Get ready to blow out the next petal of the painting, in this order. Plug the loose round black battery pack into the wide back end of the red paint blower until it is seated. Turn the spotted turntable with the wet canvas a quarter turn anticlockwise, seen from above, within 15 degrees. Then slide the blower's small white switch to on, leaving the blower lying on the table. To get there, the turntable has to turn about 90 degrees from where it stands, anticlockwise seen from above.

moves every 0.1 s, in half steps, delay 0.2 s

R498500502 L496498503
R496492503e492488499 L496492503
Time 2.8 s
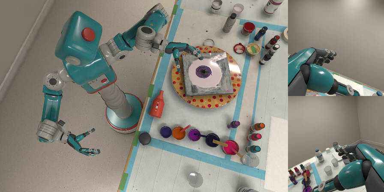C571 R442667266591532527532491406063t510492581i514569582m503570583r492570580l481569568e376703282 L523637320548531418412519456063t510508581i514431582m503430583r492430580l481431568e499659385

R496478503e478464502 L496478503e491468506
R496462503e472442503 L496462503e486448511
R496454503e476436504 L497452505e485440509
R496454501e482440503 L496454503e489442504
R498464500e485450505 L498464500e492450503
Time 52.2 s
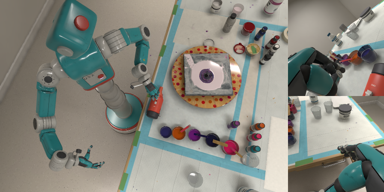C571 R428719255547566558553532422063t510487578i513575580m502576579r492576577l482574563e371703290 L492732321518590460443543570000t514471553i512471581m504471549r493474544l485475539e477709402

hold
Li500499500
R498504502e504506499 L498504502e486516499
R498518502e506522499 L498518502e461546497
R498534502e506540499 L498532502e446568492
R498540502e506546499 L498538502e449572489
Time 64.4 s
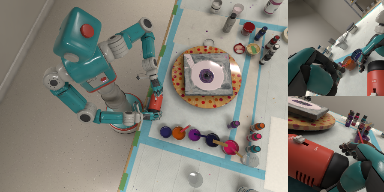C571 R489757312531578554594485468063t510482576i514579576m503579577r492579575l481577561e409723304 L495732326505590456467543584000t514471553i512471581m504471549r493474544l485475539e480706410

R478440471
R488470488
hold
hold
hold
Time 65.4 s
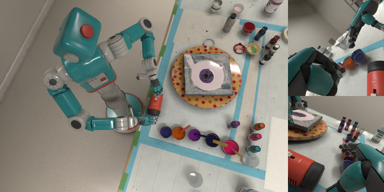C571 R484741304531578554594485468063t510483576i514579576m503579577r492579575l481577561e403719296 L494732326506590456467543584000t514471553i512471581m504471549r493474544l485475539e480706410

R498498500
hold
hold
hold
hold
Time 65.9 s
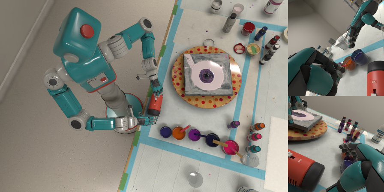C571 R484741304531578554594485468063t510483576i514579576m503579577r492579575l481577561e403719296 L494732326506590456467543584000t514471553i512471581m504471549r493474544l485475539e480706410

done
